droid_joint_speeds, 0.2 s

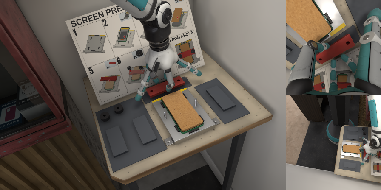R joints -31 68 70 0 43 -59, 612 337 37, 0 0 -100, 0 100 0, 47, tips 0 -32 147, 110 -36 132, 19 26 147, -18 25 147, -113 -37 129. Torso joints 858. Camera 423 -204 575, 13 69 -71, 92 -35 -17

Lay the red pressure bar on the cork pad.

[0.00, 0.11, -0.07, 0.00, -0.04, 0.00, 0.70, 0.000, 0.000, 0.000, 0.009, 0.000, -0.009, 0.000, 0.000, 0.000, 0.000, 0.000, 0.000, 0.000, 0.000, 0.000, 0.000]
